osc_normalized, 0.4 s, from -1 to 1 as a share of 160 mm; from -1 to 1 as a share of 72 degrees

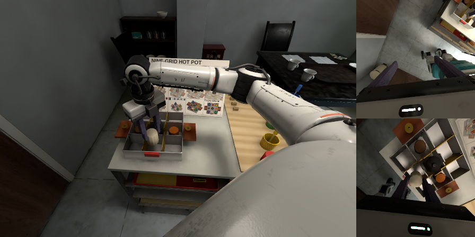R 491 -162 137, 0 0 -100, 14 -99 0, 47. L 301 321 497, 0 0 -100, 0 -100 0, 128. Base. Head -34 45. Camera 137 -46 570, 59 -40 -70, -57 -82 0

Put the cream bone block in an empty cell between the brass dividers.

[0.003, 0.003, -0.329, 0.000, 0.000, 0.000, 0.49, 0.000, 0.000, 0.000, 0.000, 0.000, 0.000, -1.00, 0.000, 0.000, 0.000, 0.000, 0.000]
